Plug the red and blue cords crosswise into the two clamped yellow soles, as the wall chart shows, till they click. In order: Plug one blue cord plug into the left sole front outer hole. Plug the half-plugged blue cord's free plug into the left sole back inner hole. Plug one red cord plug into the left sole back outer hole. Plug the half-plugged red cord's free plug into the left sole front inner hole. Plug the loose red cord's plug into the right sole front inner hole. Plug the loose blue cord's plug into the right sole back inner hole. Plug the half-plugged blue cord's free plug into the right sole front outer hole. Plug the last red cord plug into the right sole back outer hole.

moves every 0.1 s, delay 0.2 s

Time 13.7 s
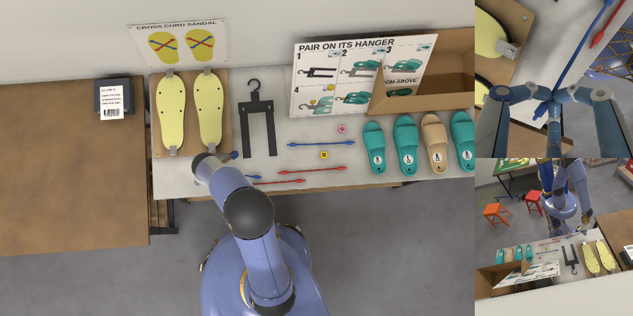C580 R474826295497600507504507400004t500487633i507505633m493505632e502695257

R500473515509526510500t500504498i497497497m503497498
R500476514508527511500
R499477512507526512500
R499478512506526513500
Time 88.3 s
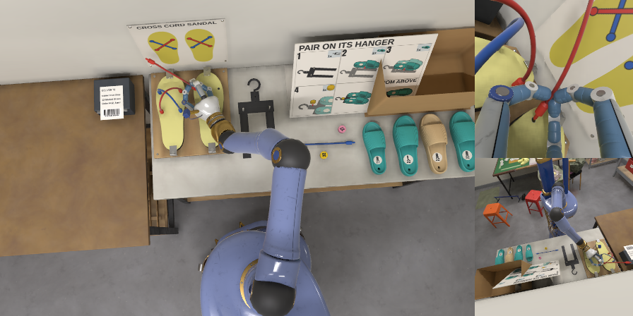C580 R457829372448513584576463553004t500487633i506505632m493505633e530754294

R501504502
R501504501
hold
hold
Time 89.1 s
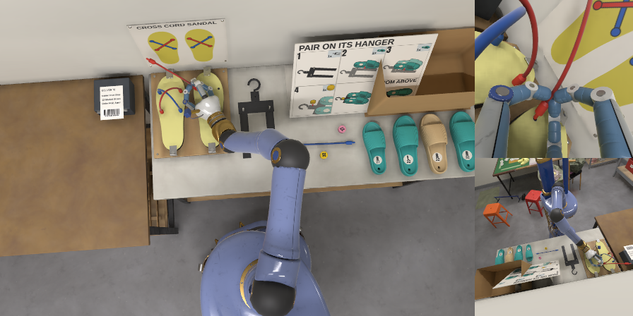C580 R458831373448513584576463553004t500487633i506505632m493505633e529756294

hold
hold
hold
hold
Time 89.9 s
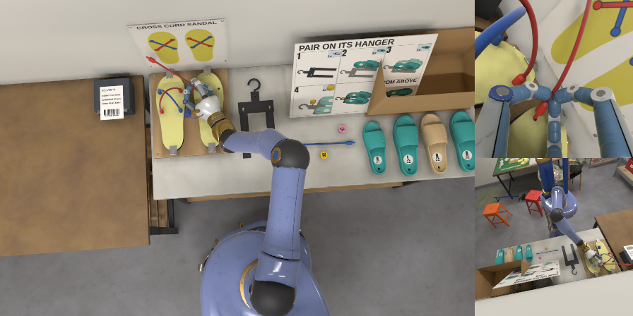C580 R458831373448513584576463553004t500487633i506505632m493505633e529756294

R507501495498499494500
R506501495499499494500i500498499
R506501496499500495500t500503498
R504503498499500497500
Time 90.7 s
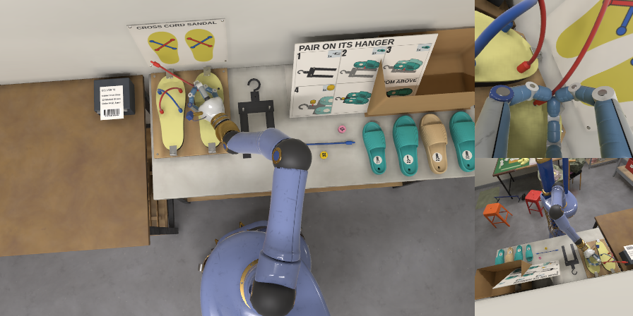C580 R461832371449522583570456555003t500488633i508506633m494503632e530749293

R501509500495499493500i497497498
R502511500i498498499m499500500
R502512500498500497500t500501500
R502512500t500499500
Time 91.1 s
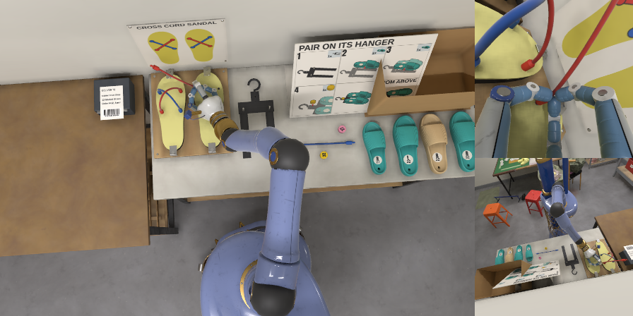C580 R461832371449529581566453558003t500489632i509506633m494504632e527746293

R501511501t500499500m500499500
Rt500499500i497496498
R501506502t500501500i496495497m502498499
R501503502t500503499i493494496m504496498
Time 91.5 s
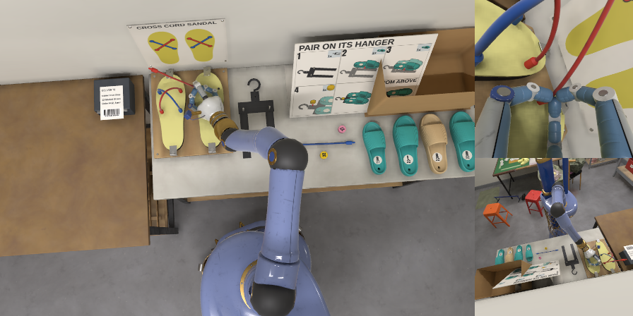C580 R461834371450530581566452559004t500490631i509507633m494505631e527746293

R501499502t500505498i492493494m506495496
R500498502
R499499501500500500500t500504497i493494495m504497496
Rt500503498i495496496m503498497
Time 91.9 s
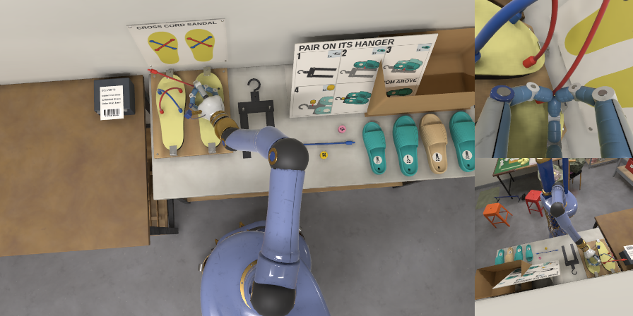C580 R461833371450531581565453559002t500489632i508506633m495504632e527745293

Rt500502499i496496498m502499499
Ri497497498m501499499
hold
Rt500502499i498497498m499500500
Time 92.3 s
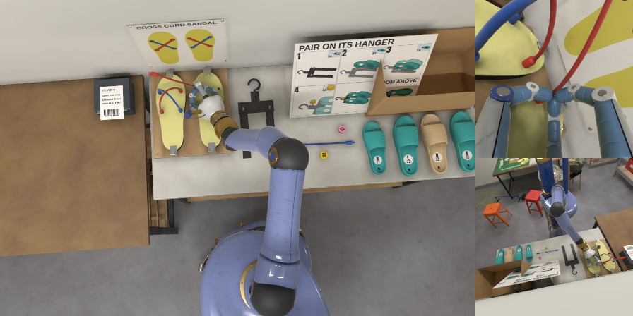C580 R461833371450531581566453559002t500489632i508506633m495503631e527745293

Rt500501500i498497499
hold
Rm501500500
Rt500502499
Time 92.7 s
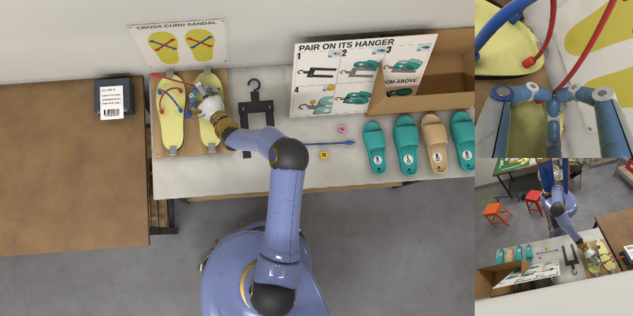C580 R461833371450531581566453559003t500489632i508506633m494503631e527745293

hold
hold
Rt500500499i500498499m499501500
R499499501t500494500i506501500m493505501
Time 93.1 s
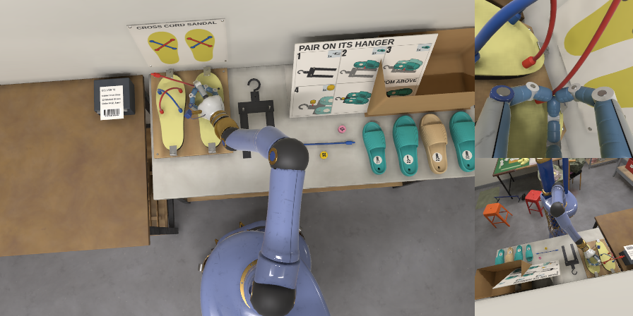C580 R461833371450531581566453559003t500489632i508506633m494503632e527745293

R499498501t500489500i511505500m487508501
Rt500489501i513505501m487508501
Ri513505501
R499499500t500497500i511504501
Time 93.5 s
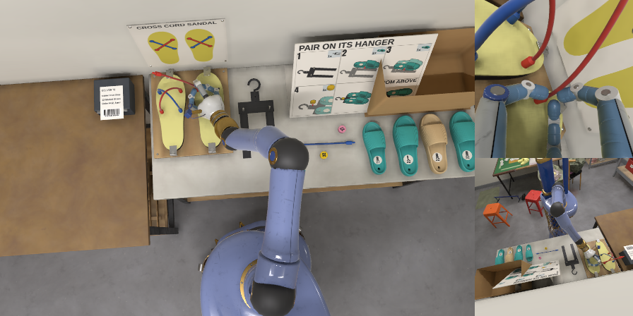C580 R461833371450531581566453559017t500481632i512509632m486508632e527745293

Rm498501500
hold
hold
Ri499499500
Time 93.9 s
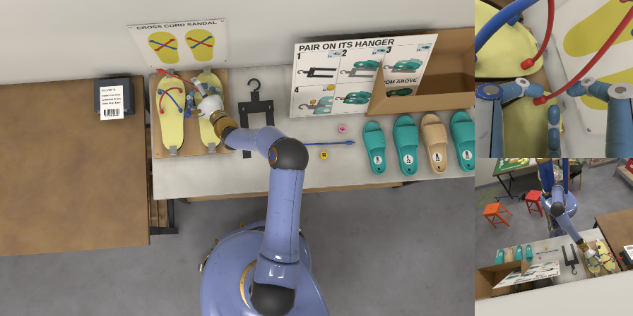C580 R461832371450531581565453559034t500476633i524514633m480512633e527745293

Ri497498500
Ri496498500
hold
Ri497499499
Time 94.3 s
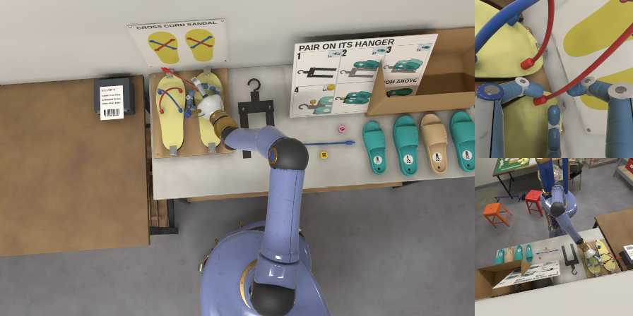C580 R461832371450531581565453559034t500476633i523513633m480512633e527745293

hold
Ri498499499
hold
hold
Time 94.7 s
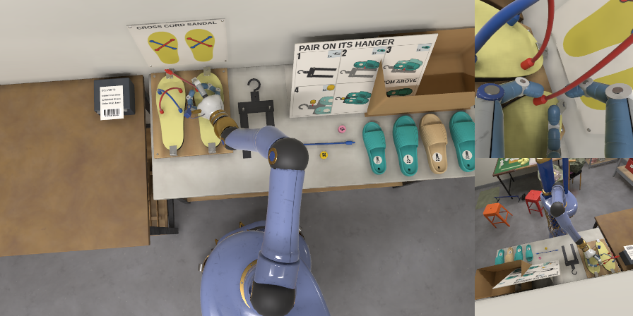C580 R461832371450531581565453559032t500476633i521512632m480512633e527744293

Ri499499500
hold
hold
Ri500499500
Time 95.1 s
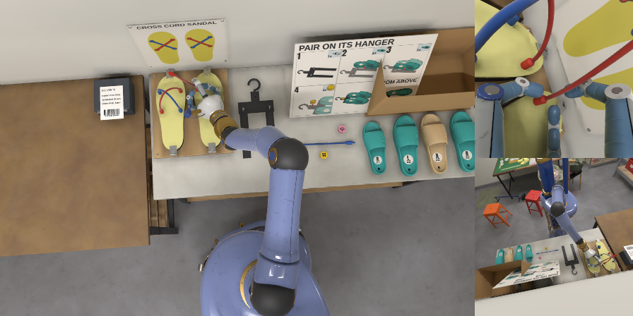C580 R461832371450531581565453559031t500476633i520512632m480512633e527744293

hold
hold
hold
hold
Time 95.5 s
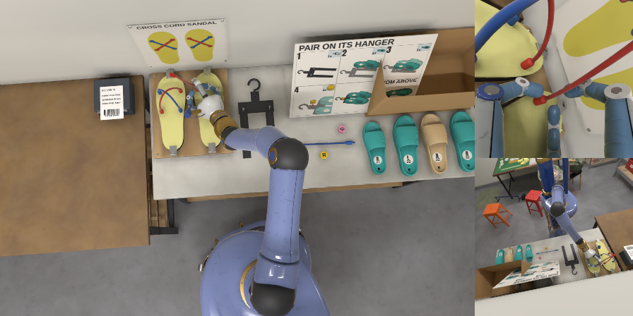C580 R461832371450531581565453559031t500476633i520512632m480512633e527744293

Ri501500500
hold
hold
hold
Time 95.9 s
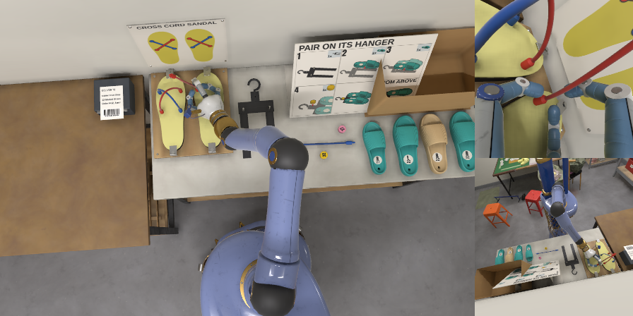C580 R461832371450531581565453559031t500476633i520512633m480512633e527745293

R506494490499499499500
R513487479497498498500
R519480468496497493500
R520478462495495487500
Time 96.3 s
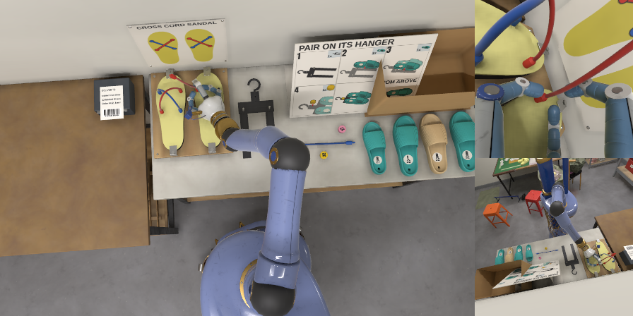C580 R462831368450533580564453560032t500476633i521512633m480512633e528743292

R519478458495492481500
R519479457496491477500
R527484462496492474500
R537489470495494472500
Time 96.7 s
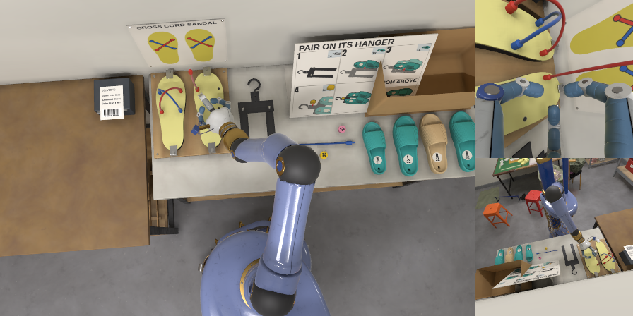C580 R470823352451548573548445568032t500476633i521512632m479512633e530723284

R546493481494497472500
R550495488493499474500
R552497492491499475500
R553498492489499477500
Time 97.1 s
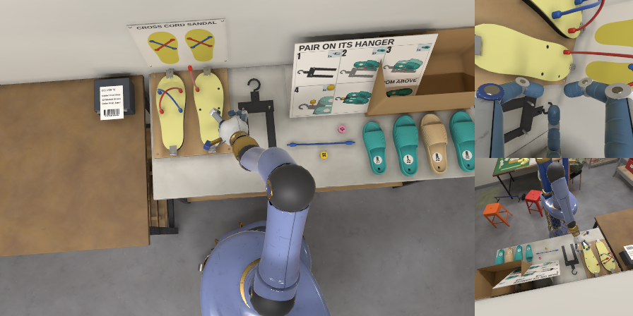C580 R487819341468568566520437575032t500476633i521512633m479512633e523704270

R553498493488500479500
R553498493487500481500
R554499493486500484500
R554498493485501488500
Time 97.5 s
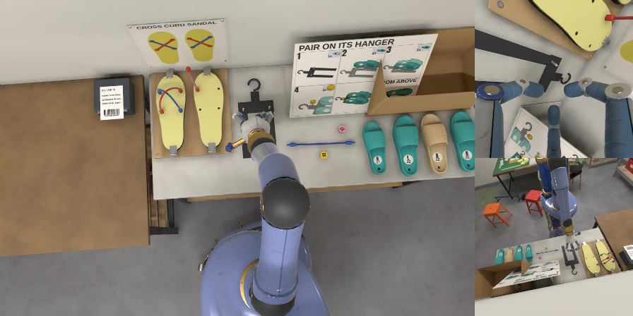C580 R509819337491583555501445584032t500476633i521512633m479512633e519697262

R554499493484501491500
R554499493484501493500
R554500494485501496500
R554500494486502498500
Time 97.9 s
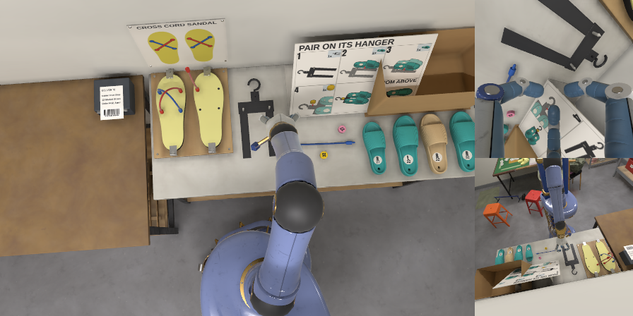C580 R531819333505593536493465593032t500476633i521512633m479512633e525696260

R554502493486502500500
R554504493487501502500
R554506493489501503500
R553508493491501503500
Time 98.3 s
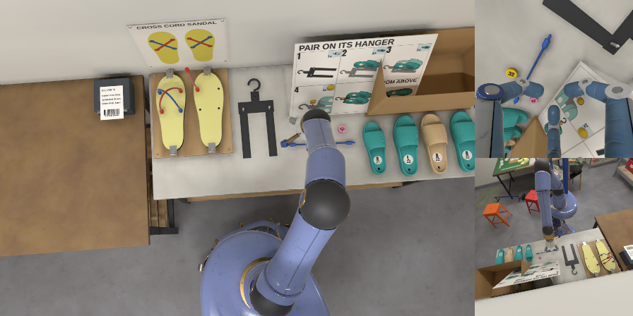C580 R554820329507598516495484599032t500476633i521512633m479512633e538700262

R552509493493501503500
R550509493494501503500
R543508493496501502500
R533506495498500501500
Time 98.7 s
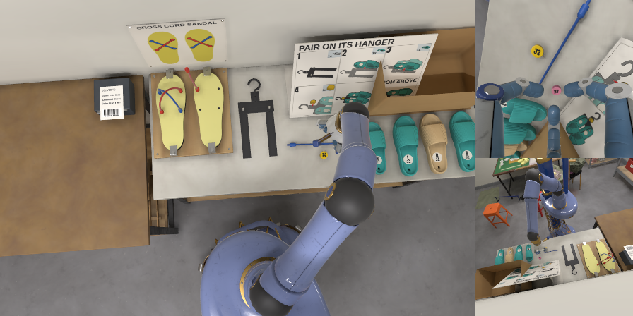C580 R576823326502600503496497600032t500476633i521512633m479512633e553708264

R518503497499500500500
hold
R500500500
hold
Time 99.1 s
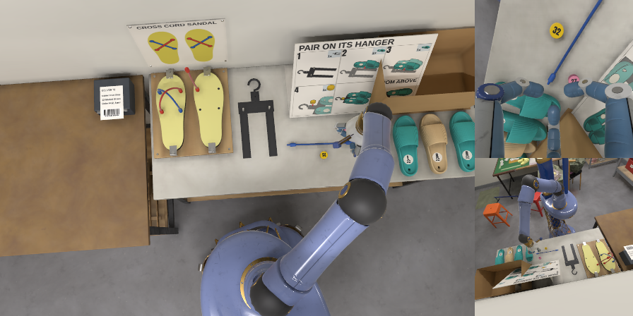C580 R588825324500600500497500600032t500476633i521512633m479512633e561714264

R500502501
R498513502
R496525504
R495537505
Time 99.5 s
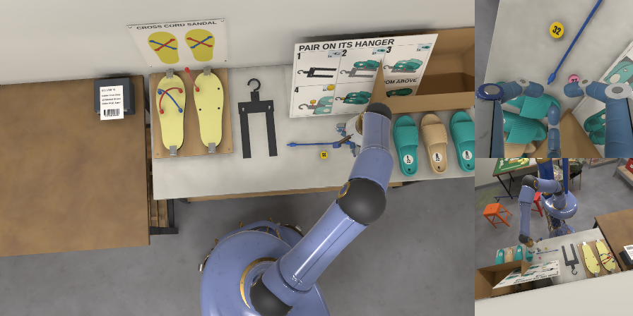C580 R588826324500600500497500600032t500476633i521512633m479512633e560715264

R494542505
R496537503
R498527501
R500516500
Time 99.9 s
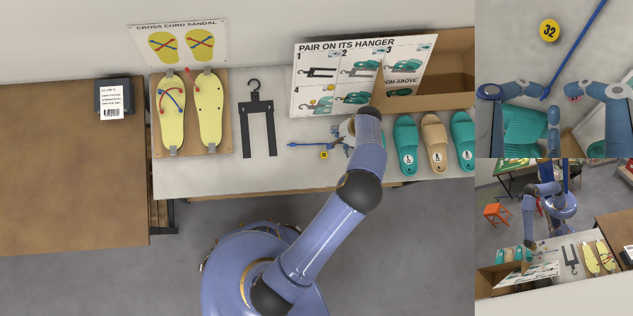C580 R586842326500600499497501600032t500476633i521512633m479512633e562723270

R500510500
hold
hold
hold
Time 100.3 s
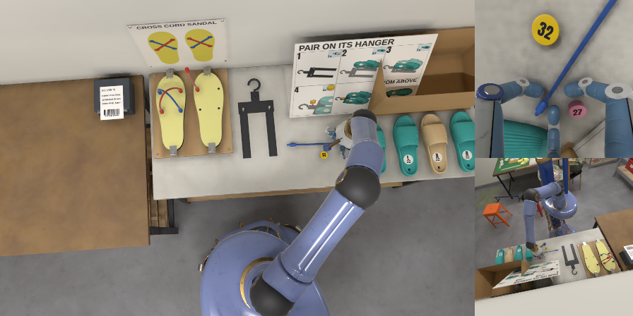C580 R585848326500600500497500600032t500476633i521512633m479512633e563728273

R500502500t500505500i496498500m504497500
R500503500
R500503500i496498500m504498500
Rt500503500i496498500m504498500
Ri496498501m504498501
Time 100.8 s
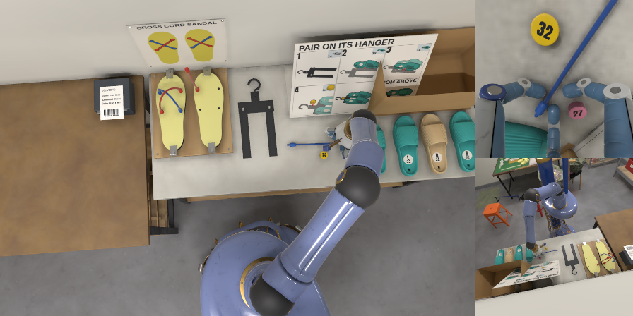C580 R585849326500600500497500600025t500480632i519510632m482510632e563729273

Rt500503501i496498501
Rt500503501i496498501m504498501
Rt500504500i496498500m504498500
Rt500504500i496498500m504498500
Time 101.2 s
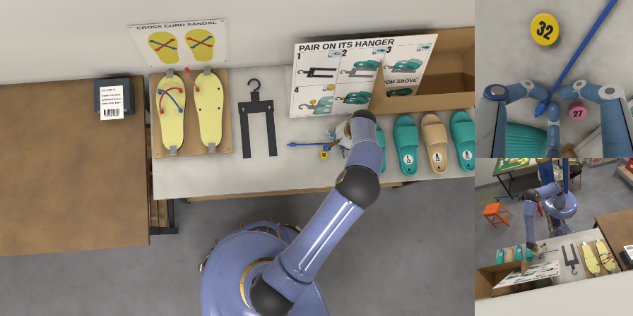C580 R586849326500600500497500600017t500483632i514508632m486508632e563729273

Rt500504500
Rt500504501
R500501500t500501499i497498499m502498499
R500496500t500503497i494496496m506496496
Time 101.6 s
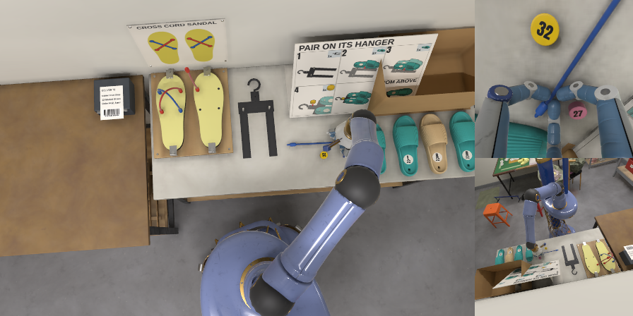C580 R586849326500600500497500600009t500487632i511506632m490506632e563729273

R500488500t500505496i492495494m508495494
R500476500t500505497i493496495m506496496
R500468500t500503499i496498498m503498499
R500467500t500502499i497498498m502499499
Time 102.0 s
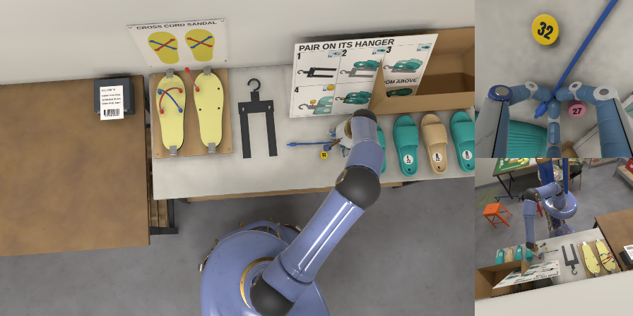C580 R586847326500600500497500600007t500487632i510506632m492505631e563727272

R500471500i496498498m503498499
R499482500t500504498i496497497m504497498
hold
Ri496497497
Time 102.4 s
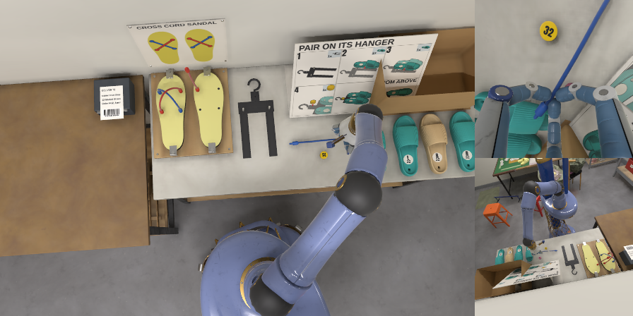C580 R586834326500600500497500600006t500487632i509506632m492505632e560719268

Rm504497497
hold
hold
hold
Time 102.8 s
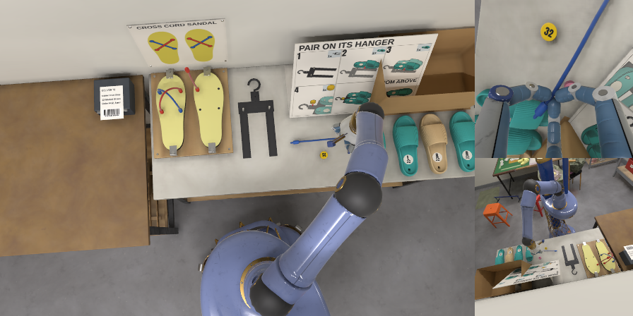C580 R585832326500600500497500600005t500488633i508506632m492505632e560718268

hold
hold
hold
hold
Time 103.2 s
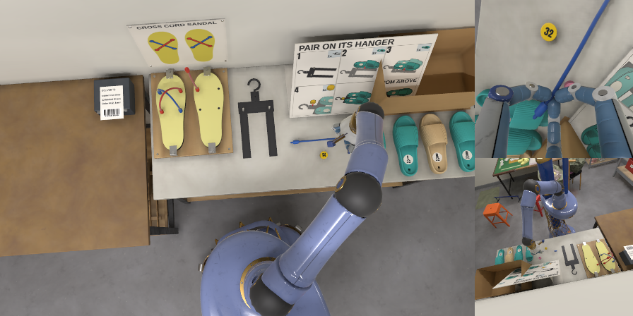C580 R585832326500600500497500600005t500488633i508506632m492505632e560718268

hold
hold
hold
hold
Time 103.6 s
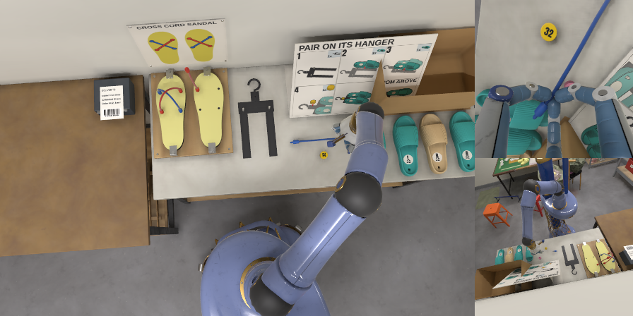C580 R585832326500600500497500600005t500488633i508506632m492505632e560718268

hold
hold
hold
hold
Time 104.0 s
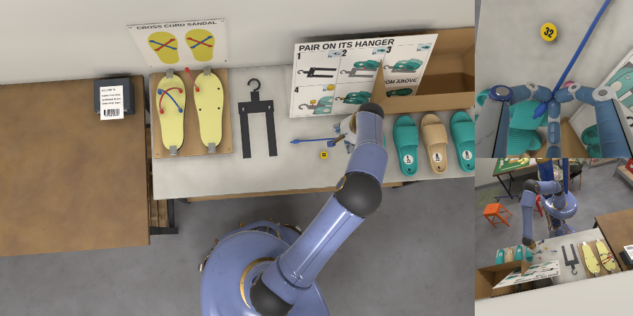C580 R585832326500600500497500600005t500488633i508506632m492505632e560718268

hold
hold
hold
hold
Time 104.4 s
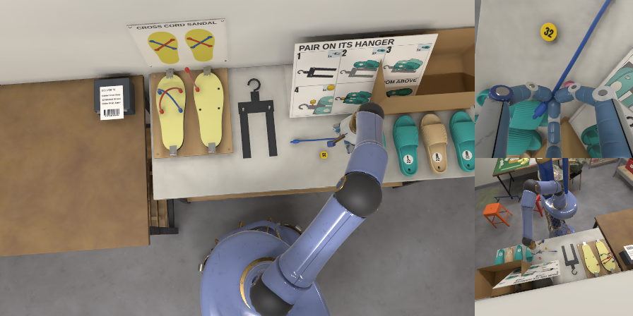C580 R585832326500600500497500600005t500488633i508506632m492505632e560718268

hold
hold
hold
hold
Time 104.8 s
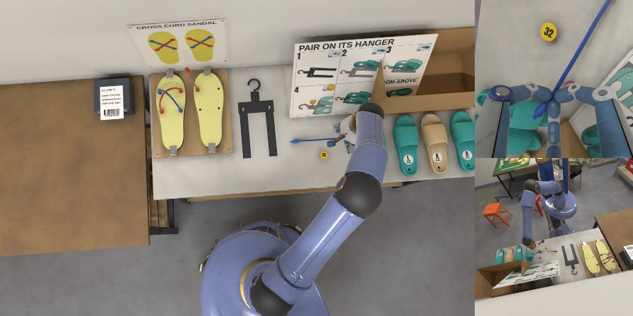C580 R585832326500600500497500600005t500488633i508506632m492505632e560718268

hold
hold
hold
hold
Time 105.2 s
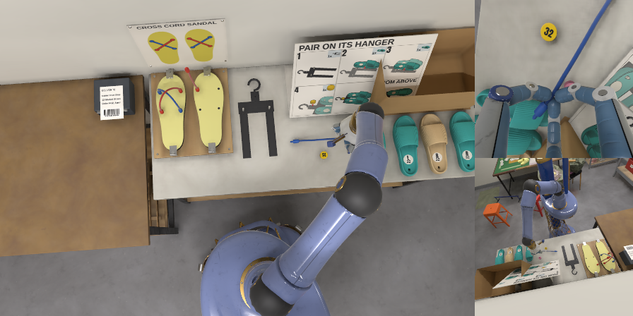C580 R585832326500600500497500600005t500488633i508506632m492505632e560718268

hold
hold
R498486500503500499500
R495470500507501497500e493474482
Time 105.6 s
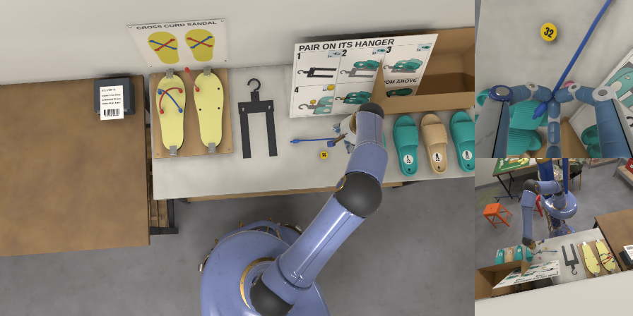C580 R585832326500600500497500600005t500488633i508506632m492505632e560718268

R491457499511501495500
R486453499513500495500
R473459501514498496500
R461470502513497498500i496497497
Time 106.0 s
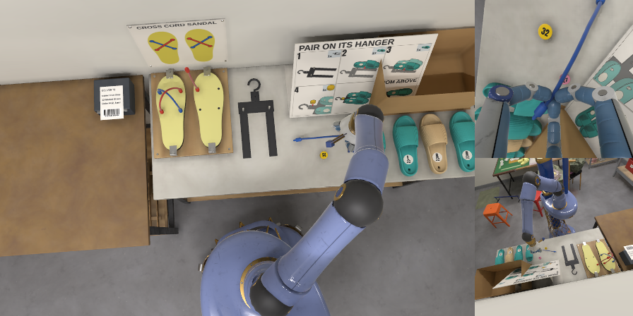C580 R584822326504599509498491600005t500488633i508506632m492505632e557709261

R452484503512496500500
R448495503512495502500t500505497i496496497m505497497
R446500503513495503500i496496497
R446500504514496505500
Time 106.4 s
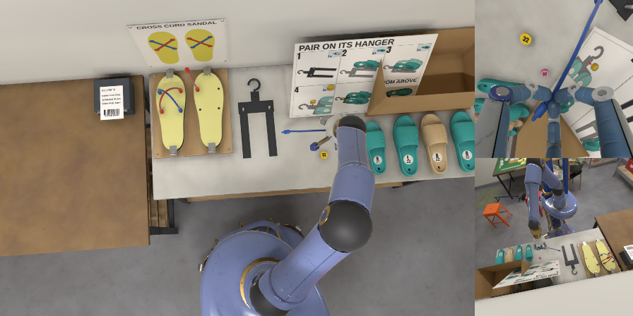C580 R569808328508596528493472596005t500487633i507506631m492505632e546695251

R446500504514496507500t500506497i495496496m506496496
R447501504514496508500t500506496
R447502504514497510500
R447503504514498513500t500506496m506496496
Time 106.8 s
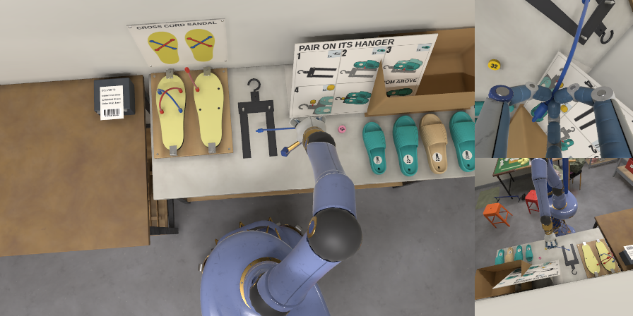C580 R546808330500588547489454588004t500488633i507505631m492505632e541692247

R447505504513499516500
R447506504512499519500
R447507505510500522500
R447508505509502525500
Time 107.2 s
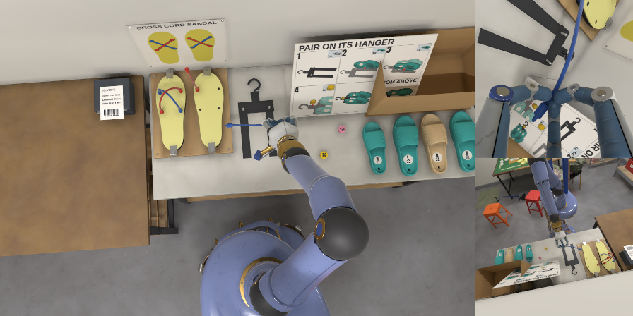C580 R523809332485577563496436577004t500488633i507505631m493505631e546694249

R447508505508503527500
R448508505506504529500
R449508505504505529500
R450508505503505529500
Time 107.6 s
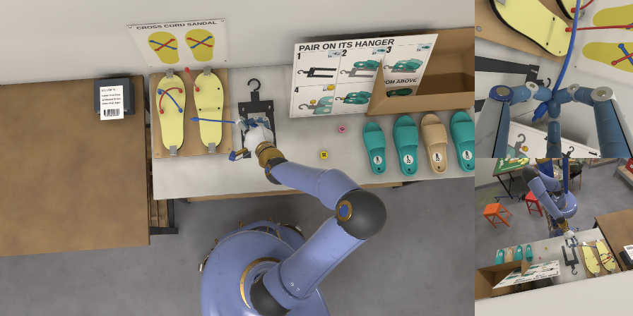C580 R500812334465559572521430568003t500488633i506505631m493505631e559708259

R450510508502506529500
R451512512501508528500
R456517522501510526500
R463522530501512523500
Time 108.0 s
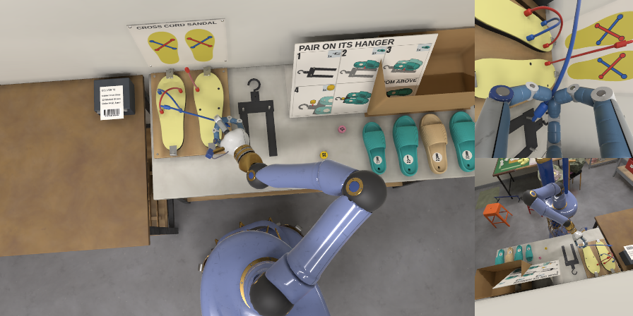C580 R479815337451539578553442562003t500488633i506505631m493505631e567735273

R473523533501511516500
R481522530502508509500
R488516523502505504500
R493512516i496496497
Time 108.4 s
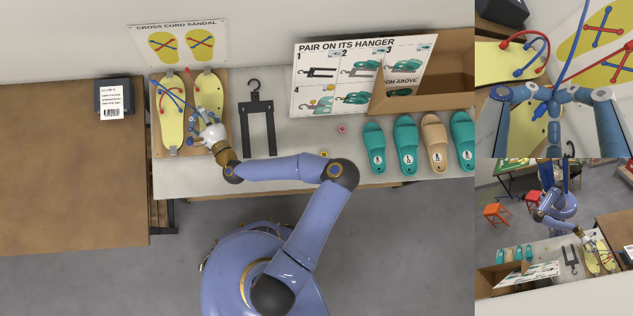C580 R463822348454523586577462552003t500488633i506505631m493505631e560764284

R496506509
R499503503500501500500
hold
Rt500506497
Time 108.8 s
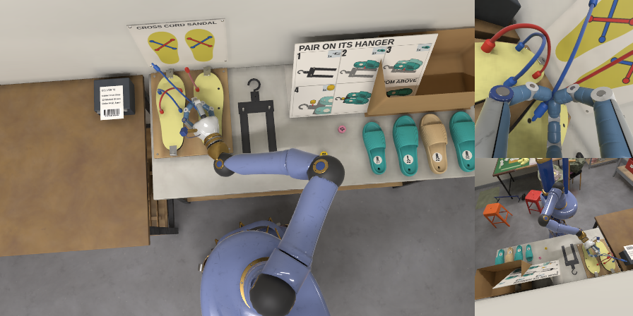C580 R460827356457520588580463548003t500488633i506505631m493504631e554771287

hold
hold
Rm505497497
Rt500505497i497496498m504497497
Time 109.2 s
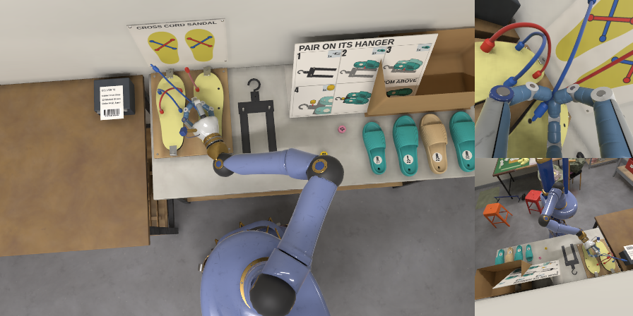C580 R460827356457520588580463547003t500488633i506505631m493505632e554772287

Rt500504497i498497498m504497498
Rm503497498
Rt500503498i499498499m502498499
hold
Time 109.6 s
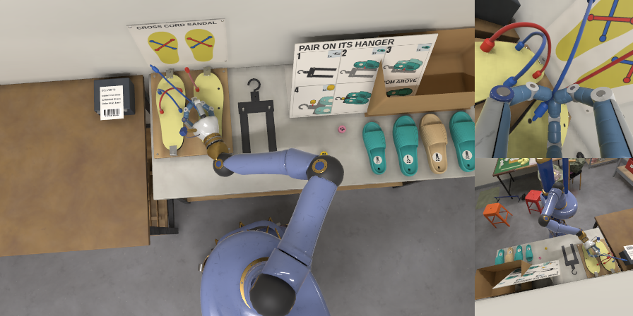C580 R460827356457520588580463547003t500488633i506505631m493505632e554772287

Ri500498500
Rm501498499
Rt500503498
Rm501499499
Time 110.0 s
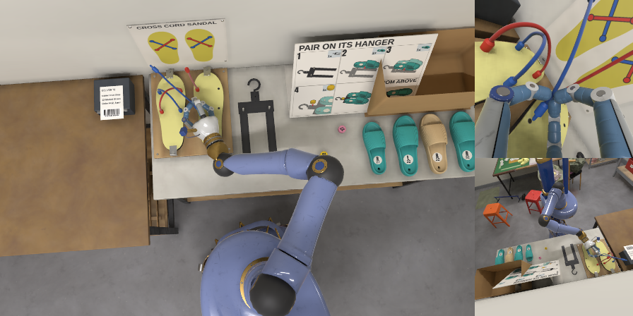C580 R460827356457520588580463547003t500488634i506505632m493505632e554772287

Ri501499500
hold
Rt500502499m501499500
hold
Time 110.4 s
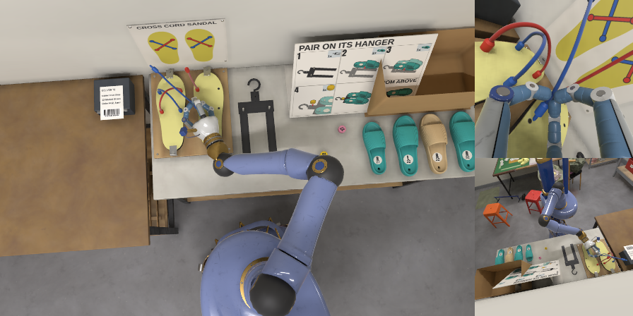C580 R460827356457520588580463547004t500488634i506505632m493505632e554772287

Rt500503498i500498500m501498499
R500500501
R500504502i500499500m501498499
R500508503
